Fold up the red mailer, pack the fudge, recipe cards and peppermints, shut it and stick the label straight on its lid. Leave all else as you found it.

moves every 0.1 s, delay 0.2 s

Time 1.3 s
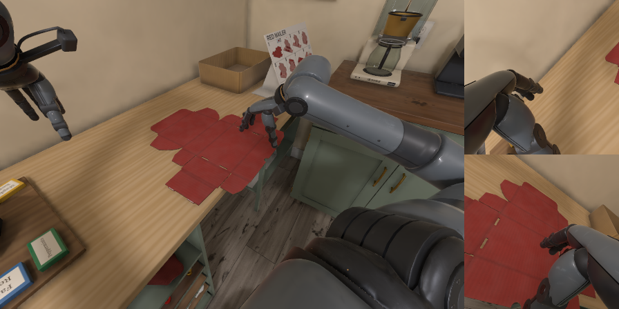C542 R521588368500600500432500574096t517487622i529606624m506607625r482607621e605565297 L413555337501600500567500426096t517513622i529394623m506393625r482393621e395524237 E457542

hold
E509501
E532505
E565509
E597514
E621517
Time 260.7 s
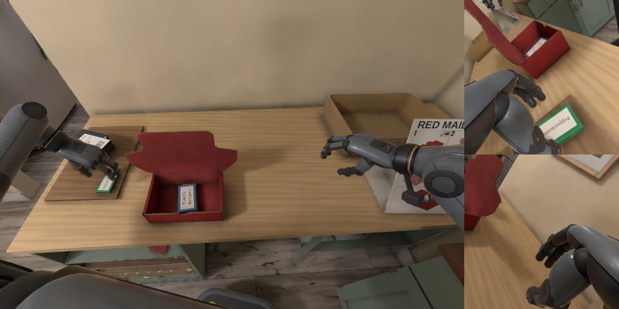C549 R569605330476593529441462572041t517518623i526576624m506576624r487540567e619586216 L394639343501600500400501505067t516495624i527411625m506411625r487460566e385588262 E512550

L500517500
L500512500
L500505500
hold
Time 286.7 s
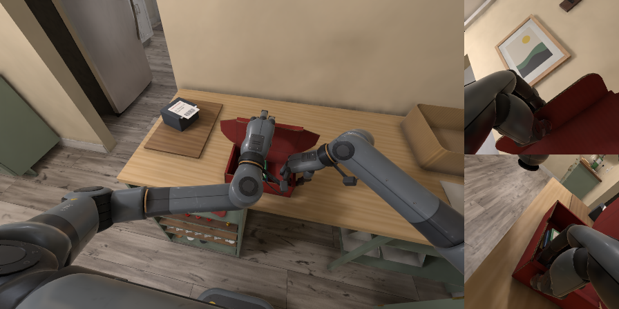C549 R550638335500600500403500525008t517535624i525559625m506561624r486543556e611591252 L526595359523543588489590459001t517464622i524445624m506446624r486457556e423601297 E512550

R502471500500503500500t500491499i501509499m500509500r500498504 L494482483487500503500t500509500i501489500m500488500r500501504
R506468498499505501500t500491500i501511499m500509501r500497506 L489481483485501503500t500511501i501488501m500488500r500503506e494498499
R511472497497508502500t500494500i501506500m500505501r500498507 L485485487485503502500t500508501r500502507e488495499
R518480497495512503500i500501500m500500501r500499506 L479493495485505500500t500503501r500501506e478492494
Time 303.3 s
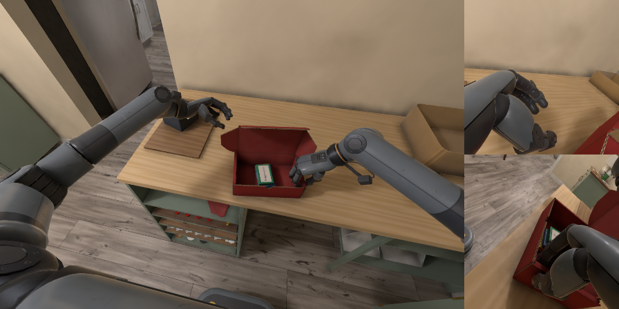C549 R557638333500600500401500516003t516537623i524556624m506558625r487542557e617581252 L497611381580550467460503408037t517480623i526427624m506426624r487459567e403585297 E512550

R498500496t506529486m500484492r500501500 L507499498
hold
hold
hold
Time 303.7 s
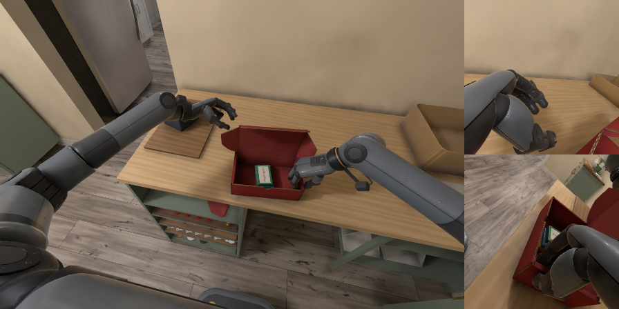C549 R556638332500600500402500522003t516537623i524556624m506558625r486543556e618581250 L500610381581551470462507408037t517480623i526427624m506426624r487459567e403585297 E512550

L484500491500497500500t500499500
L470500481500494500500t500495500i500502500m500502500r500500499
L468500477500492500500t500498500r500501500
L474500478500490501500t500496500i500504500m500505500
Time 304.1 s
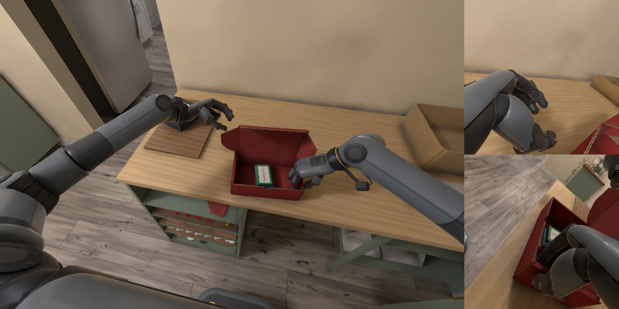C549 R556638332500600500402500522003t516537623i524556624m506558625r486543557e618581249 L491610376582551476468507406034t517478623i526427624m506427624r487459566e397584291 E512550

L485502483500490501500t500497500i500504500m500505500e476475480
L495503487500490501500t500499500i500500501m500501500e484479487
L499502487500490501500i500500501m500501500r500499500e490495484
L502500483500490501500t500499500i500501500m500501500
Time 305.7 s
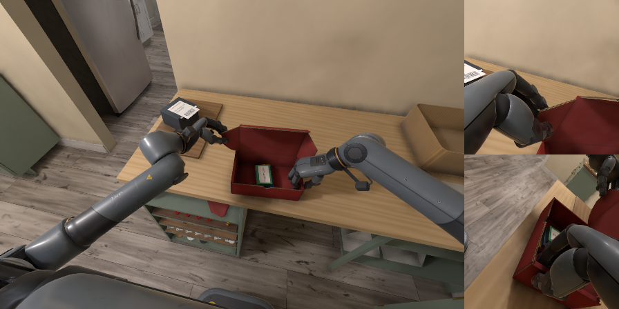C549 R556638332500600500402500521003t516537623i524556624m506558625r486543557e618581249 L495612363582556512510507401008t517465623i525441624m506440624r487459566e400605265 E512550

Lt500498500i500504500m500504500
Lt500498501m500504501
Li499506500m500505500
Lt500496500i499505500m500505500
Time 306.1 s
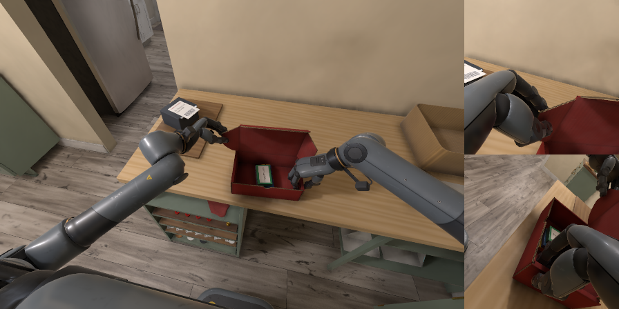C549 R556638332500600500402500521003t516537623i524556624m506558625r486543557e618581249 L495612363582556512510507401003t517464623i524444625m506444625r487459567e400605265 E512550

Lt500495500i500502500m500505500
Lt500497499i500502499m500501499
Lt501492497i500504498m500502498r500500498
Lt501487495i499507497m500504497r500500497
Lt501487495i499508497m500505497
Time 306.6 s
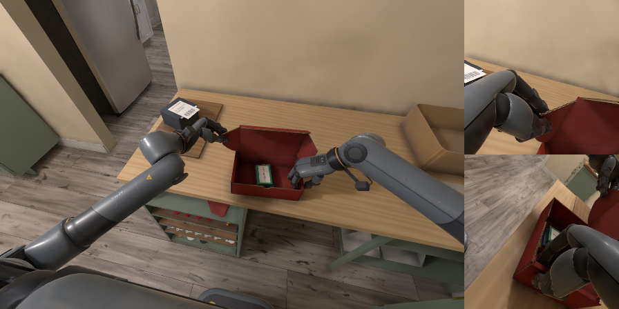C549 R556638332500600500402500522003t516537623i524556624m506558625r486543557e618581249 L495612363582556512510507401000t517462624i524445625m506446624r487459566e400605265 E512550

Lm500506497r500500497
Lr500500497
hold
Lr500500497
L500500500
hold
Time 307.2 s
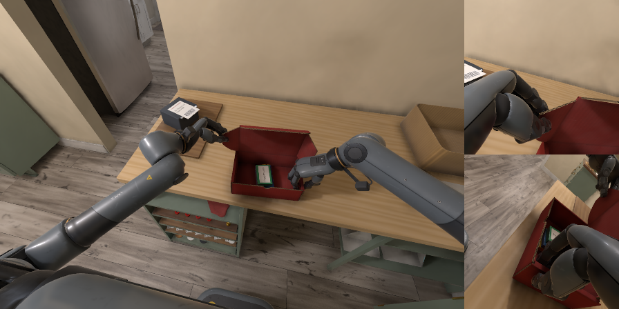C549 R556638332500600500402500521003t516537623i524556624m506558625r486543557e618581249 L495612363582556512510507401000t517461623i524446625m506447624r487459560e400605265 E512550

Lm500505498r500499497
L501501500500497499500
L504501499501490498500
L507502497502484498500
L509502497501482498500t502488496r500499499
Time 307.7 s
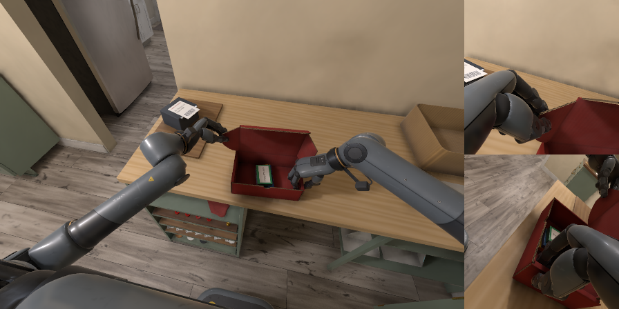C549 R556638332500600500402500522003t516537623i524556624m506558625r486543557e618581249 L497612363581554521520508402000t517461623i524446625m506447624r487458557e405609262 E512550

L510502497500482498500
L509502497500483498500
L508501496500483498500e544514480
L508501494500482498500e538509484
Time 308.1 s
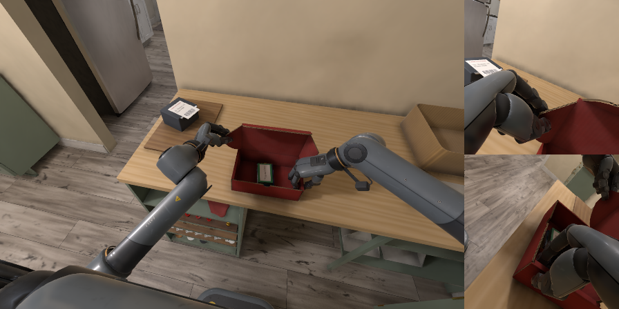C549 R556638332500600500402500522003t517537623i524557624m506557624r486543557e618581249 L499612362576552539542508410000t517461623i524446625m506446624r486457556e425621251 E512550

L509501493499482498500e530505489
L509501493499483498500e522503495
L510501493500484498500e517502501
L512500492500484499500e515502505
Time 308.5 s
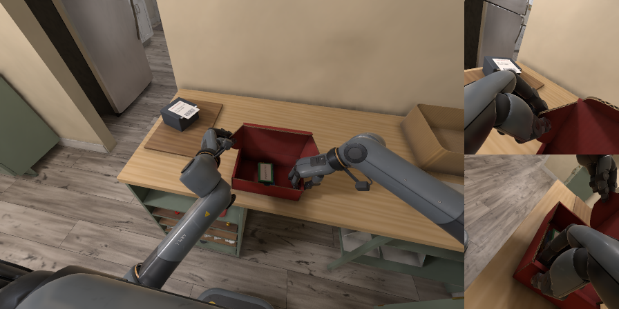C549 R556638332500600500402500522003t517537623i524557624m506557624r486543557e618581249 L502613360564551558565505424000t517461623i524446625m506446625r486457556e439624246 E512550

L511500492500488499500t501494498i500504498m500503498e509501507
L508500492500496499500t500501500i500501500m500500501e498500505
L506500492500501500500i500499500m500499500e491499504
L505500492500502500500t500502500m500498500e489499504
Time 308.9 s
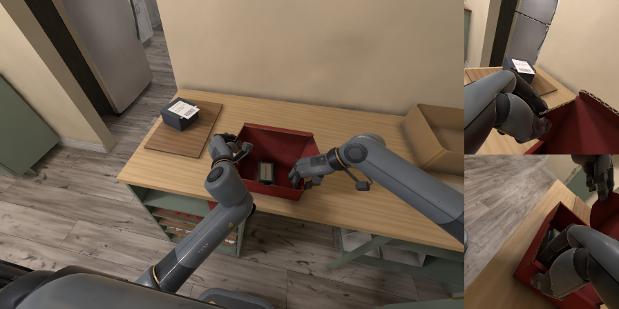C549 R556638332500600500402500522003t517537623i524557624m506557624r486543557e618581249 L505613357554550567576504435001t517462623i524444625m506445625r486457556e442624248 E512550

L506500493500502500500t500500499m500500499e491499505
L508500494t500501500i500502499m500499500e494500506
L509500495t500505500i500498499m500495500r500500501e497500508
L510501496t500511500i501490499m500490500r500501505e498499508
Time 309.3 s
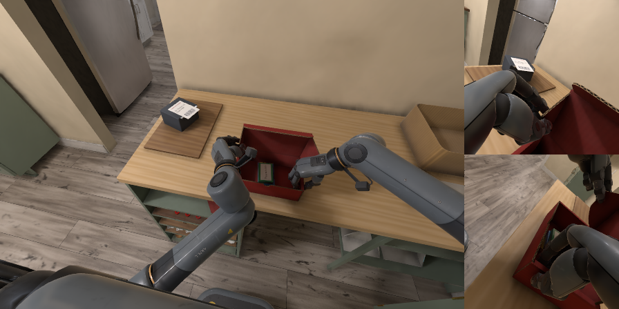C549 R556638332500600500402500522003t517537623i524557624m506557624r486543557e618581249 L508613354555550566575505434004t517463623i525440626m506445625r486457556e438624250 E512550

L508501497t500512500i501491498r500503506e499499506
Lt500506500i500496497r500502507
Lt500500501r500501505
L500499500i500504498r500500504
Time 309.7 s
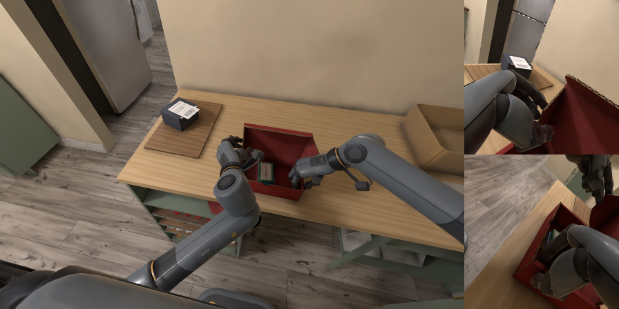C549 R556638332500600500402500522003t517537623i524557624m506557624r486543557e618581249 L511613353555550566575505434026t517474623i526429624m506435625r487460563e438624253 E512550

Lt500498500i500505499
L495499503499504500500t500497499i500498500m500502499
L486499508496511501500t500501500i500504501m500499500r500500501
Rt503515494i499492497m500493496 L480498511494515502500t500502500m500497500
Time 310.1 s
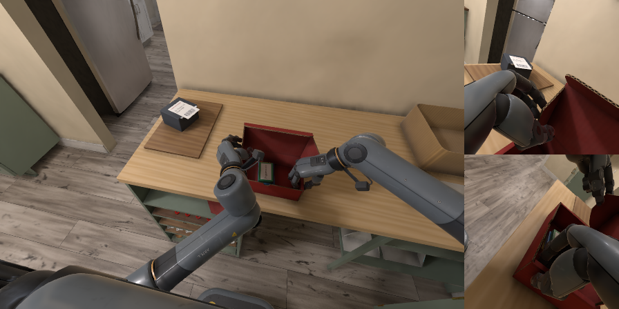C549 R556638332500600500402500522003t517537623i524557624m506557624r486543557e618581249 L510613354557551565573504432022t517472623i526430623m506435624r487460566e437623253 E512550

Rt500499500i500499500m500499500 L477497511494517502500i500504501
Ri500501500m500501500 L474496510496517502500t500502500e458486509
Rt500499500i500502500m500502500 L469494507498517501500e451481506
Rt500499500i500502500m500503500 L470494506499517501500t500503500i500497500m500498500e451476504
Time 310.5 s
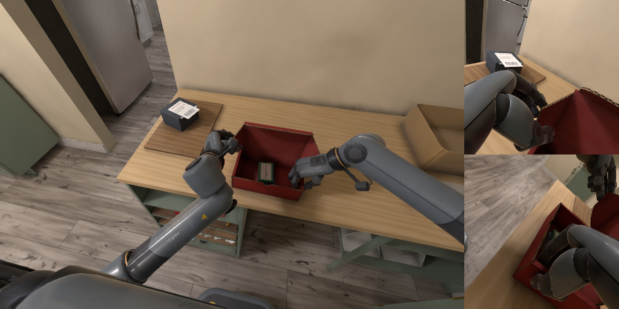C549 R556638332500600500402500522007t517534623i524558625m506558625r486543557e618581249 L499612358570557542552500414024t517474624i525433625m506432624r487460567e422619256 E512550

Rt500498500i500503500m500503500 L476496507500518500500e455472507
R500493499t500495500i501505500m500506500r500499502 L482498509500518500500e459469511
R500479498500501500500t500490500i501511500m500510500r500499505 L487499510500517500500e463466516
R506468494500504500500t500496500i500505500m500505500r500499505 L492499512500517499500t500504500i500496500m500496500e467463522
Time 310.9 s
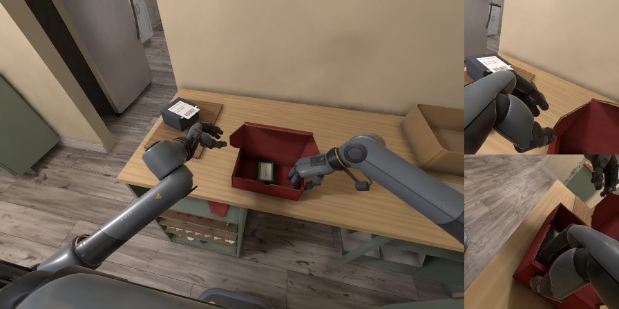C549 R556637331500600500402500522012t517532623i525561625m506561625r486543557e618580249 L490611360578558524529500404029t517476624i526431625m506430624r487460567e402607260 E512550

R515464486498508501500t500493500i501508500m500507500r500499505e516475482 L495500515500518499500e472459529
R525466484496511502500t500494500i501506500m500506500r500499505 L499500518500518499500
R534472488494514503500m500506500r500499504 L503500520499518498500
R535478493493515503500r500499503 L504501522499516498500e494452542
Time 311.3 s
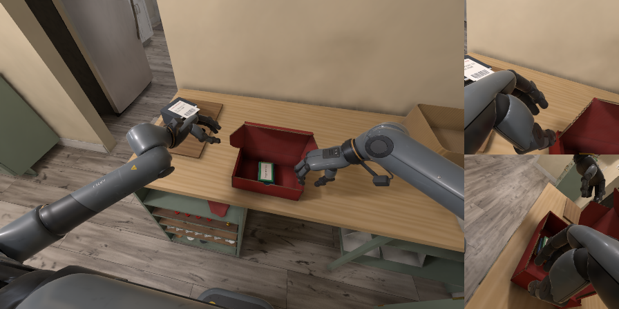C549 R562622327499600498406499533030t517524623i526570625m506570625r487541563e624570242 L489610366583556502502500400036t517479624i526427625m506427625r487460567e390589273 E512550

R531483497493514504500 L501502523499513499500e503466535
R525486500494513505500 L503502521499513499500e511485529
R518490505494513507500r500500501 L511501516500514498500e518504525
R512494509494514508500 L519500511500514498500
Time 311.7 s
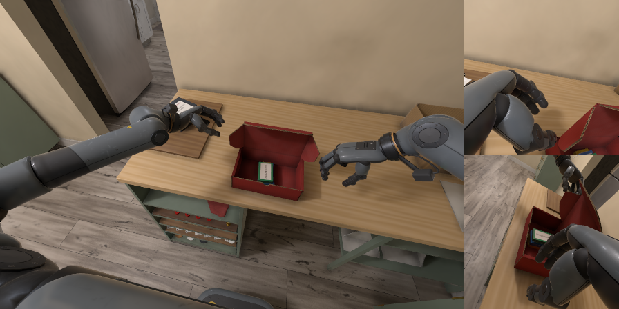C549 R576613325489599489416497555036t517520623i526573625m506573625r487540566e627562234 L491611375582553480477500403037t517480624i526427625m506426625r487460567e390575288 E512550

R507498513495514510500 L523501509499513498500
R505500515496514510500 L522502507499511498500
R504500515495514510500 L513501504499506499500
R503500514495514510500 L504500501500502500500
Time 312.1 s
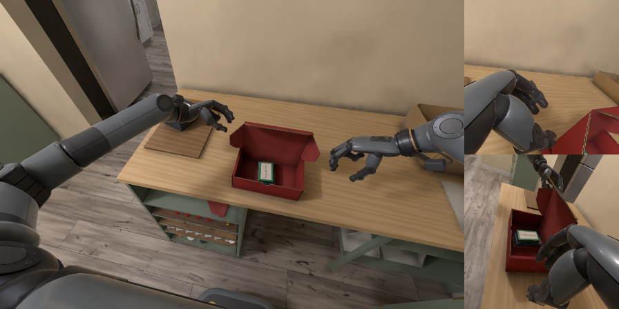C549 R578612329474596486429491570036t517520623i526573625m506574625r487540567e627564234 L499611378580550466460500408037t517480624i526427625m506426625r487460567e401582297 E512550

R502499513496514510500
R502500513496513511500
R503501514496513511500
R503501515496514510500
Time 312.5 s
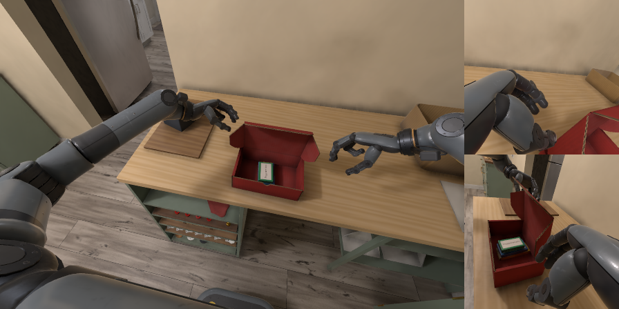C549 R579611336456589486447487584036t517520623i526573625m506574625r487540567e626567235 L501610378579550464459500409037t517480624i526427625m506426625r487460567e403582298 E512550

R503501514496514510500
R503501513496514510500
R503500514496514510500e499502501
R502500514496514510500e499502501
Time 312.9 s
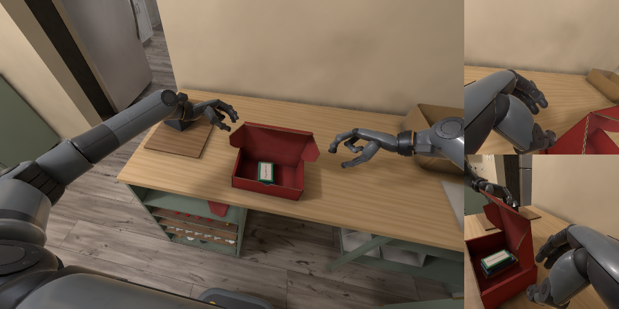C549 R580612343438578493472486595037t517520623i526573625m506574625r487540567e625570236 L500611378579550464459500409037t517480624i526427625m506426625r487460567e403582298 E512550

R502500514496514510500e499503501
R502501513496514511500e500501500
R502500513496514511500e500501500
R503500513496514510500
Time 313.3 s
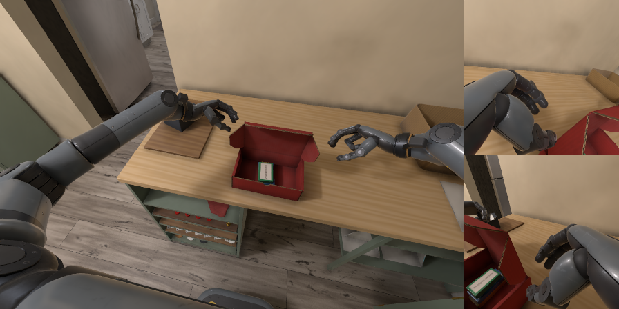C549 R580612349427568501491489599037t517520623i526573625m506574625r487540567e625571236 L500611378579550464459500409037t517480624i526427625m506426625r487460567e403583298 E512550

R502501513496514510500
R500501512496513510500
R496501510497508508500
R490502507497502506500
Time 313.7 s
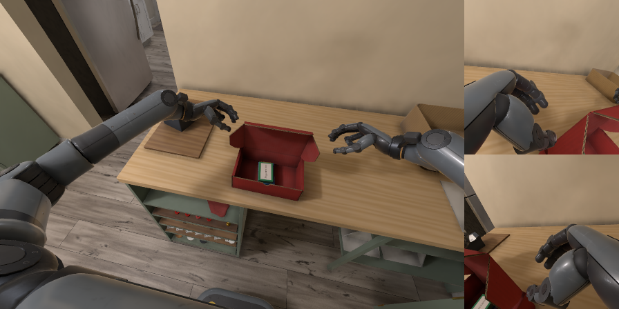C549 R581611355419557513513496599037t517520623i526573625m506574625r487540567e625571236 L500611378579550464459500409037t517480624i526427625m506426625r487460567e403582298 E512550

R483503503499496505500
R480502500500491504500
R487501499
hold
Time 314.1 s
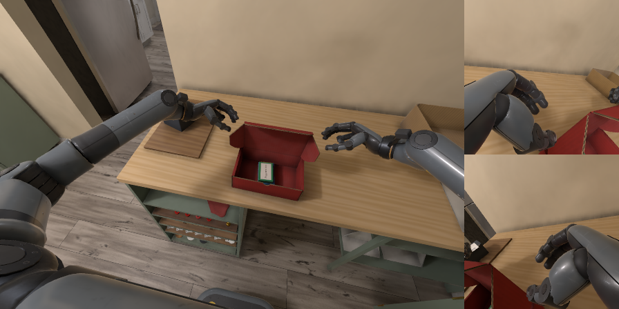C549 R574612357414550508509500600037t517520623i526573625m506574625r487540567e622576240 L500611378579550464459500409037t517480624i526427625m506426625r487460567e403582298 E512550

hold
hold
hold
R499500499501500500500 L500500499
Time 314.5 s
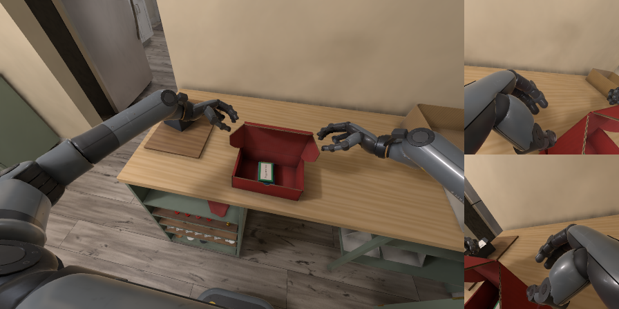C549 R573612357414550507508500600037t517520623i526573625m506574625r487540567e622577241 L500611378579550464459500409037t517480624i526427625m506426625r487460567e403582298 E512550

R494500496504500499500 L503500493503500499500
R488500493508500498500 L505500488507500499500
R486501492508500498500 L506499485508501498500
R485501493506501498500 L506499485507501498500
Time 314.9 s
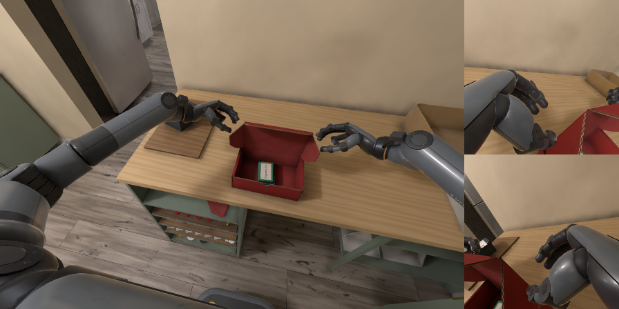C549 R570612355415551511507492599037t517520623i526573625m506574625r487540567e622578238 L502611375580551468459507409037t517480624i526427625m506426625r487460567e401583296 E512550

R485501497504501499500 L508500487504500499500
R484500500 L510501489
R484500502 L512501491
R485500502 L513501492
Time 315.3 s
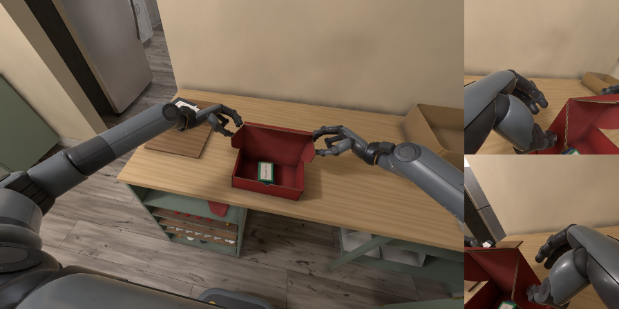C549 R563613354415551514508487599037t517520623i526573625m506574625r487540567e623578237 L506611370580552470459512410037t517480623i526427625m506426625r487460567e399584293 E512550

R490500501 L515500493
L514500495e503498505
Rt500499500 L509500497e502498504
Lt501501500e501499501
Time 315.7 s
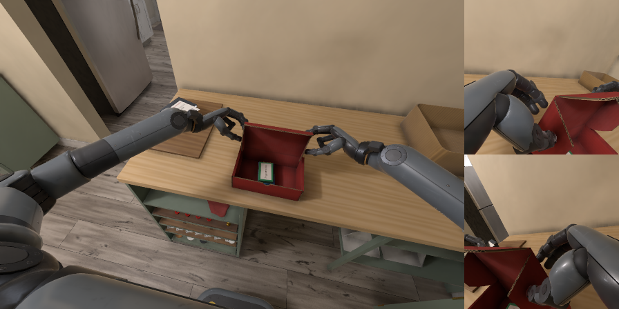C549 R560613354415551514508487599037t517520623i526573625m506574625r487540567e623577238 L511611367580552470458512410037t516480623i526427625m506426625r487460567e400584295 E512550

L501500499
Lt502500500
Rt501500501
hold
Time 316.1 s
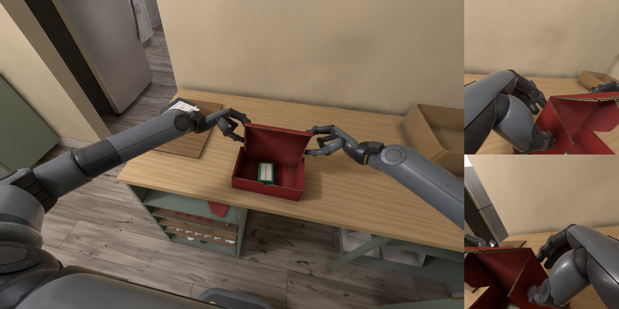C549 R560613354415551514508487599038t516519623i526573625m506574625r487540567e622577238 L512611367580552470458512410037t516481623i526427625m506426625r487460567e400584295 E512550

R499501497503500499500t501501500 L500500496503500499500t501499500
R498502492508499498500t501507499i500496500m500496499r500500499 L498502491509500498500t501493499i500503499m500503499r500500499
R497504488512499497500t501515497i499493499m500493498r500500497 L497504487513499497500t501485497i499507499m500507498r500500497
R496505487514500496500t502520495i499490498m500490497 L497505486514499496500t502477495i499511498m500511497
R496507487515500496500t502521494i499489497m500491497r500500497e491523479 L498506486515500496500t503474492i499514497m500512496r500500497
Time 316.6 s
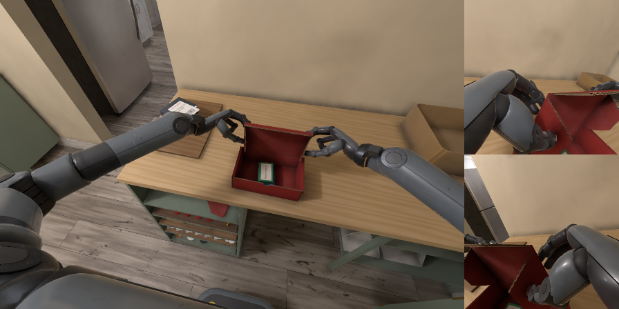C550 R559614352416552517507479598033t517522623i526572625m506572624r487540566e621581234 L511612364581552474459521411034t517478623i526427624m506428624r487460566e398586291 E512550

R496508487516500497500t501511497i499493498m500495499r500500497e485531478 L498508487516500496500t502484495i499510498m500507498r500500497
R497510488516500497500t501507498i499492498m500494499r500500497 L497509488516500496500t502490497i499511498m500508498r500500497
R497511487516500496500t500502500i499493499r500500497 L497511487516500496500t500498500i499509498m500505499r500500497
R498513488516500496500t500500501m500496500r500500497 L497512488516500496500t500501502i500505500m500502501r500500497
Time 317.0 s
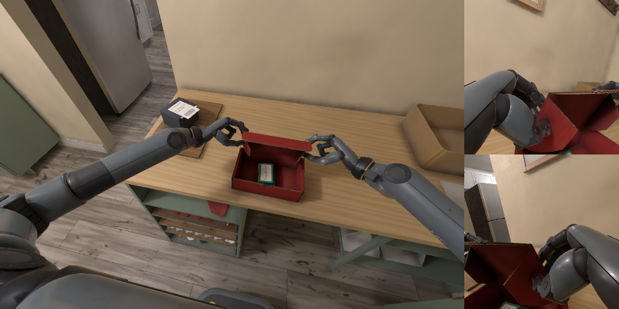C549 R558616347419551530505456590011t517538620i525566623m506564622r487540562e615593225 L510614359585552488461544419007t518459619i525435623m506437622r487460562e398595281 E512550

R498514489516500496500t500499501i500497500m500498500 L497514489515500497500t499503502
R498515490515499496500t501502500i500496500m500497500r500501497 L498515491515500497500m500501501r500499498
R498516490515499496500t501502500i500498500m500498500 L499515492516501496500t499503501i500501500m500500501
R497517491516500497500i500497500m500497500 L500516492516501496500t500502501i500499500
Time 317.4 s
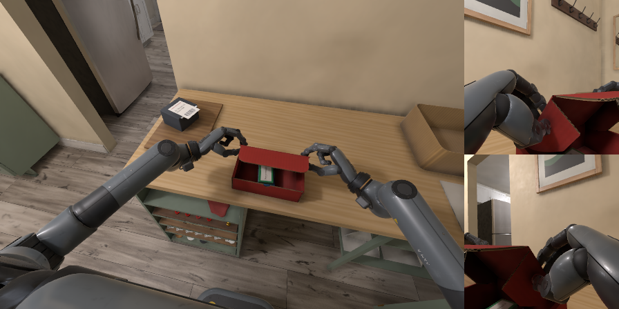C549 R557620343423548542501435576010t517536621i525563623m506563623r487540559e600609217 L508619355588548500465564432008t517463621i525438624m506439623r487460559e407610266 E512550

R497517492516500497500t500500501r500501499 L500516492516501496500t500503501i500498501m500499501r500499500
R497513494512500497500t500498501i500499500m500498500 L500512494512501497500t501503501r500500502
R498507497506500499500t500497501m500499500r500501501 L501506497506500498500t501503501m500498501r500500503
R500499502498499501500t501499500r500500501 L501498502498500500500t501503501i500499500m500498500
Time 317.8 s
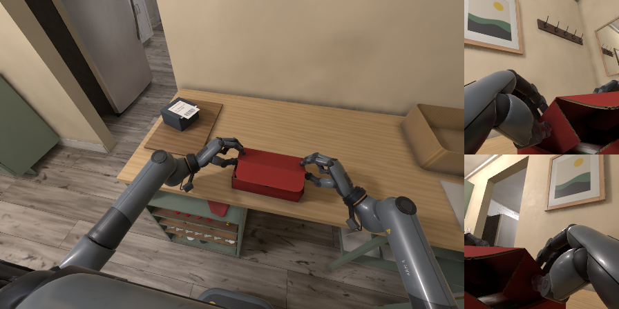C549 R556626339426540554497418557011t516535622i525563624m506563624r487542557e585617214 L507625351591541511469582451013t516467622i525437625m506438624r487458558e419618257 E512550

R504490506490499503500t500501500m500500499r500499500e522489503 L500489507491501501500t501506501i500495500m500494500r500501504
R507485509486499503500i500501500m500501500e532483505 L499484511487500502500t501506501m500495500r500501505
R508485511486500503500t500500499i500502500m500502500e534480507 L498484512486500503500t501511500i501490500m500490500r500501505e470479523
R508485512485500504500t500499500i500502500m500503501 L498484513485500504500t501516500i501488500m500488500e470475528
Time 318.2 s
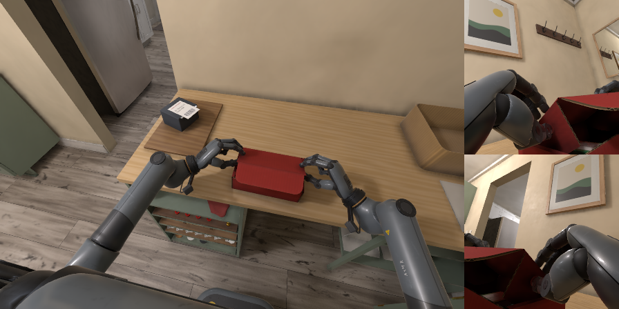C549 R558624340425543550498423563012t516534622i525564624m506563623r487542558e593613215 L507622353590542508468578445020t516471623i525434625m506434624r487459562e414615261 E512550

R509485512484500504500t500497500i500502500m500503500 L497486515484500504500t501516499r500500502e474472529
R513486510486500504500t501488501i501508500m500509500r500500503 L494487515486500503500t500513499e478472527
R518486507489501503500t501482501i501513500m500513500r500499505 L489487515488500503500t500506500e481474521
R522487502492500501500r500499507 L482486512491499503500t500498501
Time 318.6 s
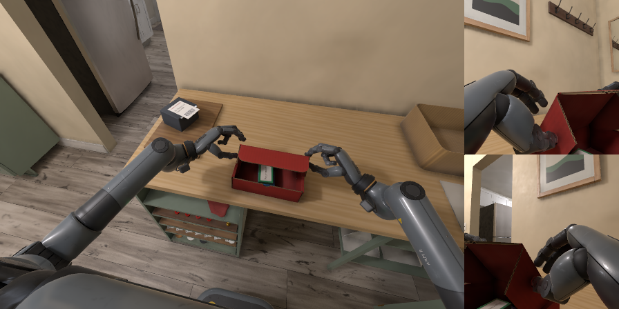C549 R563617345421549538502441581019t516531622i525567624m506567624r487541558e607602220 L505616359587549496463559428050t517488623i526422625m506422624r487460567e402604273 E512550

R526487498496499500500r500499506 L475486508t500495501
R525490498497498497500t500498500i500501500m500501500r500500504 L478485504499498504500t500497500i500498500m500498500
R518496503495495492500t500494500i500504500m500505500r500500503 L489484500498495508500
R511500507494494490500t500489500i501510500m500510500 L498485498498494510500
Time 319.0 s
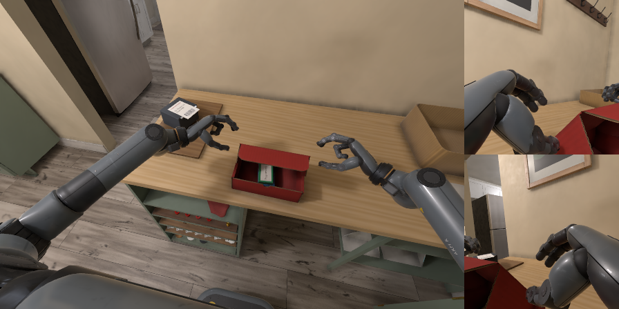C549 R572613345421552533502448586045t517516623i526578624m506578624r487540565e613595221 L497610363585552493463551423049t517487624i526421625m506421624r487460567e395595275 E512550

R507502508495495491500t500484500i501515500m500515500 L502488497499495509500e481455513
R504503507496495492500t500485500i501514500m500515500 L505489495498496508500e492479505
R503502506496495492500i501509500 L506489494498496507500e501504497
R504502508495495490500 L506487494498494509500e507520494
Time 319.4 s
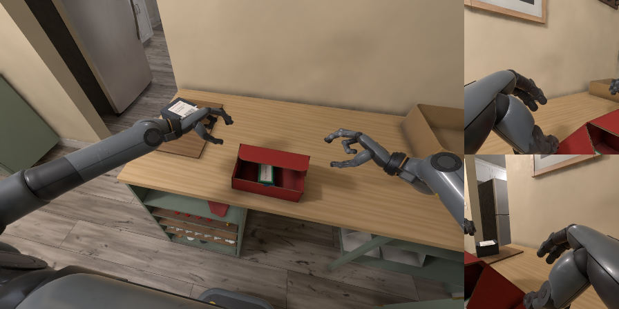C549 R577613348427565521487457589073t517502623i528592625m506592624r487540567e618589228 L496604362576565498462542418051t517487623i527419625m506420624r487460567e386577280 E512550

R505504511493493488500 L507485495497492513500e511524498
R506505512492492486500 L508482495497491515500e513517507
R507505513492492485500 L508482495497491515500e511505515
R506505513493491486500 L508482494497491515500
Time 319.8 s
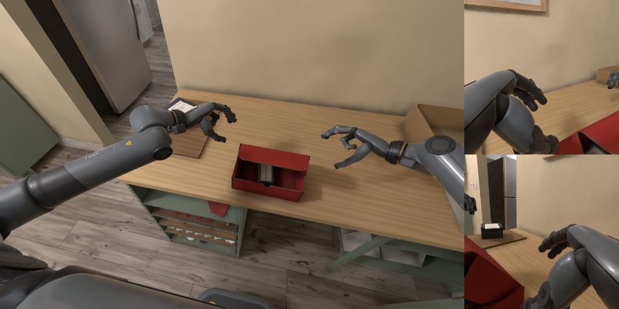C549 R579615351436576509473467591083t517497623i528596625m506597624r487540567e620583238 L498599360565576502463534413051t517487623i527419625m506420624r487460567e391585280 E512550

R503505512493491486500 L509482494497491516500
R500505512495491486500 L511483494497491516500
R498505512497490488500 L513484494497492515500
R495506511498488489500 L519487493498493515500
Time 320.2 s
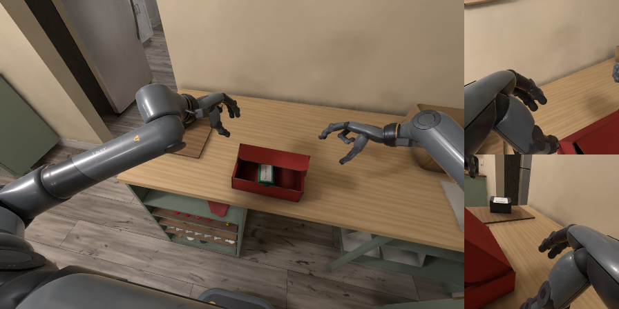C549 R582618356457590490454487588083t517497623i528596625m506597624r487540567e618578252 L502591357542590506471520407051t517487623i527419625m506420624r487460567e397583292 E512550

R493507510500487490500 L528490492498494515500
R490507510502487491500 L537493491499496514500
R487507510504486492500 L545496490499498514500e551483539
R484507509505485493500 L550499490499499513500e557479535
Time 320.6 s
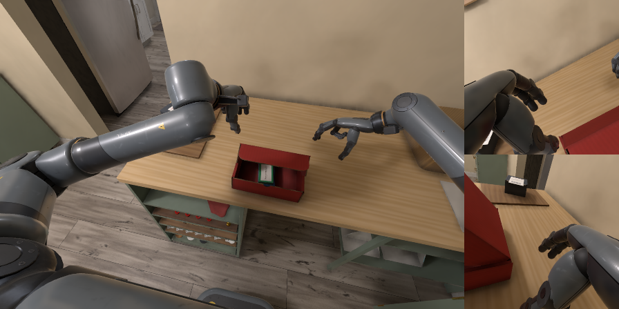C549 R580622361473595483437496577083t517497623i528596625m506597624r487540567e613576263 L513587354521598507476512404051t517487623i527419625m506420624r487460567e414578309 E512550

R482508508506484494500 L551499490500499513500e562481528
R481508508507484494500 L537499492500499509500
R481507509507484494500 L516499496500500504500
R480507508506484495500 L501500499
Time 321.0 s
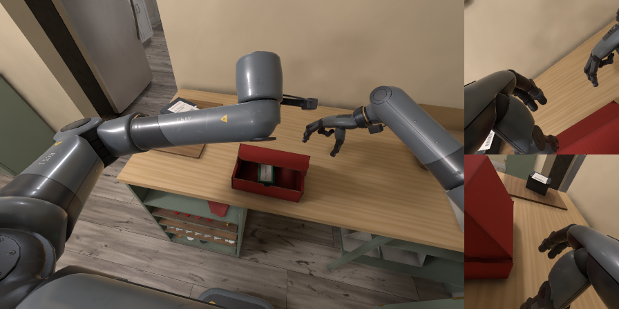C549 R573625365485598486421497562083t517497623i528596625m506597624r487540567e607577271 L531586350503600507476507403051t517487623i527419625m506420624r487460567e438570321 E512550

R478507508506484495500
R475510508506486495500
R470515507504491497500
R463518506502496499500
